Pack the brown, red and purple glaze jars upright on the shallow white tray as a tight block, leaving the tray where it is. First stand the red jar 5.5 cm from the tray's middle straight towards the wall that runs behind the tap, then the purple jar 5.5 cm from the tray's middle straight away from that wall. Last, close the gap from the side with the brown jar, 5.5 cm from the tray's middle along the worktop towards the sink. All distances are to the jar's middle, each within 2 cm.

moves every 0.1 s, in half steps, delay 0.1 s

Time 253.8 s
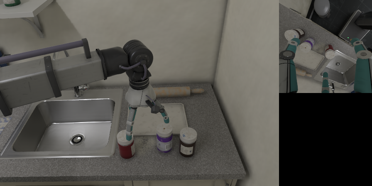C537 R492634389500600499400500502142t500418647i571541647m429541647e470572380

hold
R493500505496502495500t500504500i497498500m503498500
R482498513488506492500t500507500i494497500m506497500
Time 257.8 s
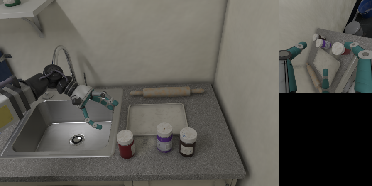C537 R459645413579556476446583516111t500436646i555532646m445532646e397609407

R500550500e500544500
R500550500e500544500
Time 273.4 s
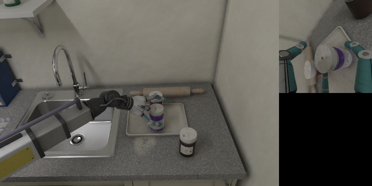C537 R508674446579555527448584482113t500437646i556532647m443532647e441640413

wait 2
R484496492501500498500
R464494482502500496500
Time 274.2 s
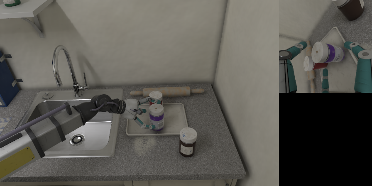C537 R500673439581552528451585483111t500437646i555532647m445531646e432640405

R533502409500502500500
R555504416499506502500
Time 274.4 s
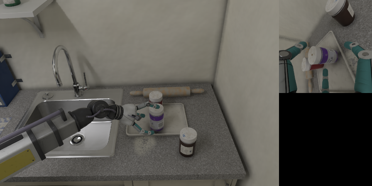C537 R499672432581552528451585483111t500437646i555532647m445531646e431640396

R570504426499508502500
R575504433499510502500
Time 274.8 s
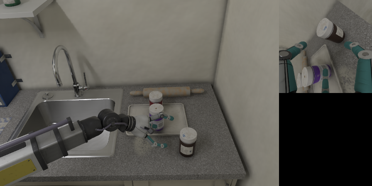C537 R514673413581553524449585485111t500437646i555532647m445531646e443640385

R542500467500506500500
R527500478500506500500
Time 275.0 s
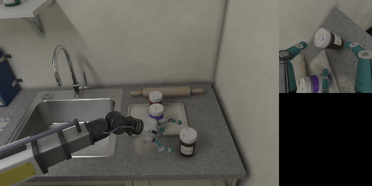C537 R519674409581554522448584486111t500437646i555532647m445531646e449640383

R514500489
hold
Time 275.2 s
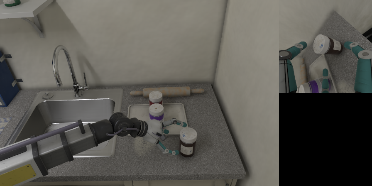C537 R524674406582554520447584487111t500437646i555532647m445531646e451640382

hold
hold
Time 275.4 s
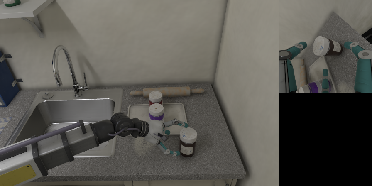C537 R524674405582554519447584488111t500437646i555532647m445531646e452640381

R512504504499500502500
R529508506498500504500
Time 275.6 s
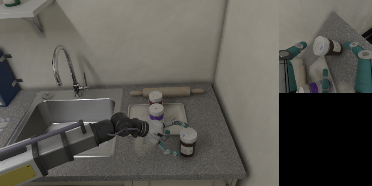C537 R525674405582554519447584487111t500437646i555532647m445531646e452640381

R545510509499500506500
R550512512499500506500
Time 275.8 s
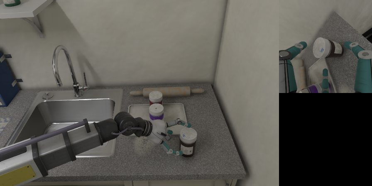C537 R528675406581556519446583487111t500437646i555532647m445531646e455640382

R546510510499500506500
R540508509500500504500
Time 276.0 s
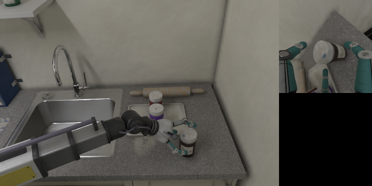C537 R534676407579558519444581487111t500437646i555532647m445531646e462640384

R530506507498500504500
R521504504
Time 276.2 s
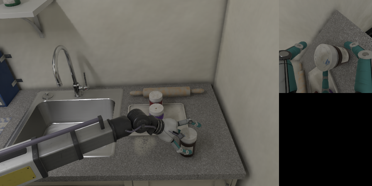C537 R538677408578559519442580486111t500437646i555532647m445531646e467640385

R511502501
hold
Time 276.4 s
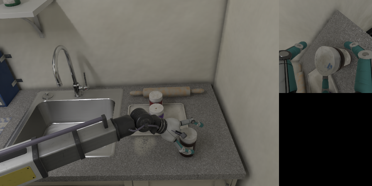C537 R540677409578560518442580486111t500437646i555532647m445531646e469640386

hold
hold
Ri485492501m515492501
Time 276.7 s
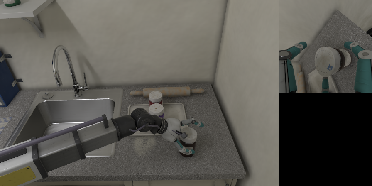C537 R540677409578560518442580486111t500437646i555532647m445531646e470640386

hold
Ri485491500m515492500
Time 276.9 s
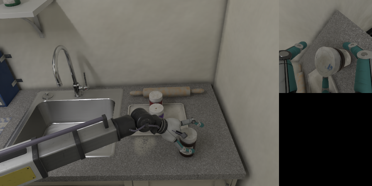C537 R540677409578560518442580486100t500436646i548528647m452528647e470640386

Ri489494499m511494499
Ri492495499m514492498
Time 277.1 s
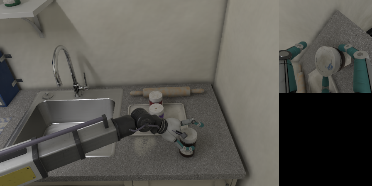C537 R540677409578560518442580486090t500436646i541523647m458524647e470640386

Ri488493498m514492498
Ri486493498
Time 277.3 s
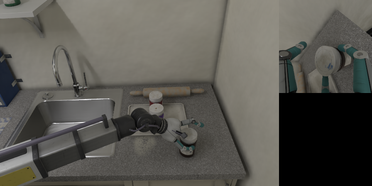C537 R540677409578560518442580486088t500436646i541522647m460522647e470640386

Rm512496498
hold
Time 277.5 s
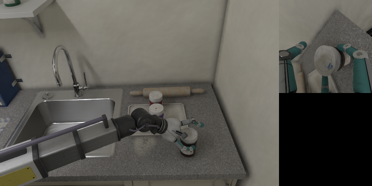C537 R540677409578560518442580486086t500436646i540521647m460520647e470640386

Rm512498498
hold
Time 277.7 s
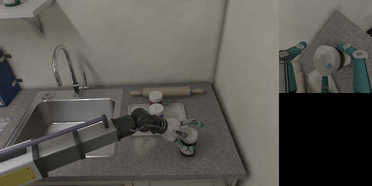C537 R540677409578560518442580486086t500436646i540520647m460520647e470640386

hold
R495492502503500495500
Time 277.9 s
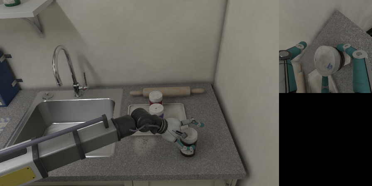C537 R540677409578560518442580486086t500436646i540520647m460521647e470640386

R487482503504500488500
R472474506503502486500
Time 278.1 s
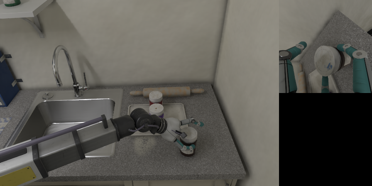C537 R540676409579558519444582487087t500436646i540520647m460521647e469640386

R455470513504504484500
R432474523503504486500
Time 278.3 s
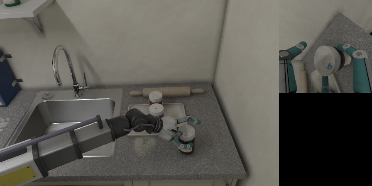C537 R536673410583553519448585488087t500436646i540520647m460522647e465641386

R416482529503506490500
R408488534501508494500
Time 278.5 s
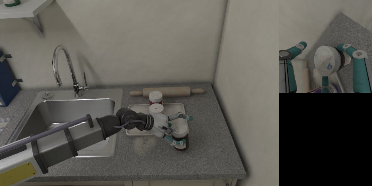C537 R531671412585550518451587490087t500436646i540520647m460522647e457640388

R407494536500508496500
R408496538501508498500
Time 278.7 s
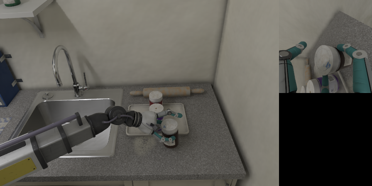C537 R521670415587547516453588492087t500436646i540520647m460522647e447640391

R408496538501508498500
R411496542501508498500
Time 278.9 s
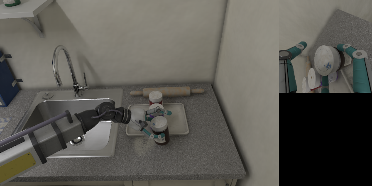C537 R508669420588546512454589494087t500436646i540520647m460522647e437640395

R413498547500508500500
R421500558500508500500
